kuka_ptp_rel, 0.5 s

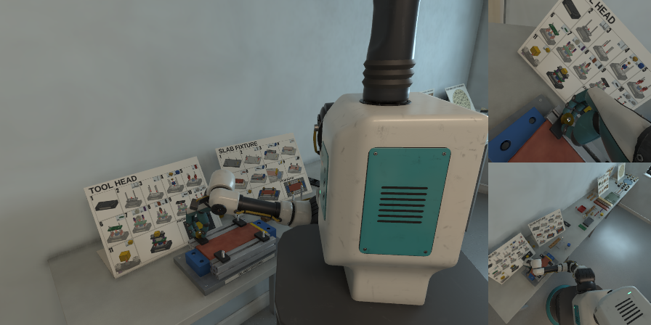R joints -4 27 113 5 -77 38, 416 -387 91, -1 0 -100, 88 -48 -1, 16, tips 14 31 123, 25 62 125, 4 62 125, -10 43 56, -22 42 51. Torso joints 461. Base. Camera 128 473 664, 14 -93 -35, -99 -13 -4

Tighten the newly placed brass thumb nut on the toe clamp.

PTP_REL {A1 -0.23, A2 0.22, A3 0.08, A4 0.10, A5 0.29, A6 0.26}
GRIP(23.0)
SET_thumb({thumb_x -11.3, thumb_y -38.6, thumb_z 16.9})
SET_index({index_x 5.1, index_y 23.2, index_z 7.2})
SET_middle({middle_x -1.4, middle_y 22.2, middle_z 9.3})
